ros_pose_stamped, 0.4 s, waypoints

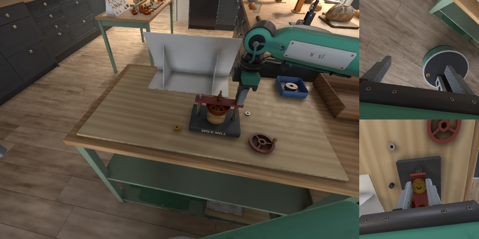R 541 -325 153, 0 -1 -100, -94 33 0, 27. L 436 419 191, 0 0 -100, 0 -100 0, 110. Base. Camera 133 -17 527, 68 -14 -72, -21 -98 0
right_pose: {position: {x: 0.5405, y: -0.3252, z: 0.1530}, orientation: {x: 0.579, y: -0.816, z: 0.002, w: 0.002}}
right_gripper: {position: 0.0268}
left_pose: {position: {x: 0.4358, y: 0.4189, z: 0.1913}, orientation: {x: -1.000, y: 0.000, z: 0.001, w: 0.000}}
left_gripper: {position: 0.1100}
base: {forward: 0.0000, left: 0.0000, turn_left: 0.000}

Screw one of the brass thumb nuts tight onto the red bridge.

right_pose: {position: {x: 0.5407, y: -0.3248, z: 0.1533}, orientation: {x: 0.558, y: -0.830, z: 0.003, w: 0.001}}
right_gripper: {position: 0.0000}
left_pose: {position: {x: 0.4359, y: 0.4191, z: 0.1911}, orientation: {x: -1.000, y: 0.000, z: 0.000, w: 0.000}}
base: {forward: 0.0001, left: 0.0001, turn_left: 0.001}
